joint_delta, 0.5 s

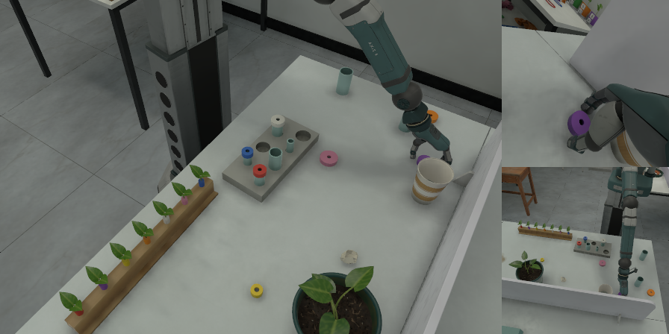R joints -15 105 34 4 1, 724 198 18, -1 0 -100, 97 26 0, 57, tips 15 10 125, 24 82 126, 7 83 125. Torso joints 858. Base. Camera 918 -742 938, -45 46 -76, 72 70 0

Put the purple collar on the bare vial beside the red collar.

R500512483504500490t500505500i500495500m500495500
